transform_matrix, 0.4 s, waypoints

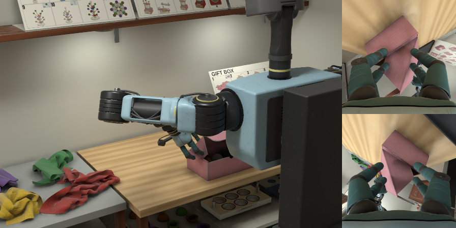R 457 -221 126, 12 67 -74, -83 -34 -44, 60, tips 19 -39 131, 19 37 131, -19 40 131, -19 -37 131. L 462 22 108, 12 -66 -74, 83 -34 44, 46, tips 19 31 131, 19 -31 131, -19 -31 132, -19 33 132. Base. Camera -972 952 827, 82 -47 -32, -51 -86 -3
right matrix: 0.545 -0.830 0.119 0.457 -0.663 -0.340 0.666 -0.221 -0.513 -0.442 -0.736 0.126; gripper: 0.060; thumb: 0.019 -0.039 0.131; index: 0.019 0.037 0.131; middle: -0.019 0.040 0.131; ring: -0.019 -0.037 0.131
left matrix: 0.544 0.831 0.121 0.462 0.667 -0.340 -0.662 0.022 -0.509 0.441 -0.739 0.108; gripper: 0.046; thumb: 0.019 0.031 0.131; index: 0.019 -0.031 0.131; middle: -0.019 -0.031 0.132; ring: -0.019 0.033 0.132
base: 0.000 0.000 0.000

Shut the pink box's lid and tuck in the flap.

right matrix: 0.432 -0.893 0.127 0.450 -0.786 -0.304 0.538 -0.233 -0.442 -0.332 -0.833 0.176; thumb: 0.019 -0.038 0.131; index: 0.019 0.038 0.131; middle: -0.019 0.039 0.131; ring: -0.019 -0.038 0.131
left matrix: 0.545 0.831 0.111 0.462 0.665 -0.348 -0.661 0.026 -0.511 0.434 -0.742 0.107; gripper: 0.047; thumb: 0.019 0.032 0.131; index: 0.019 -0.031 0.130; middle: -0.019 -0.031 0.131; ring: -0.019 0.028 0.131
base: 0.001 0.000 0.000
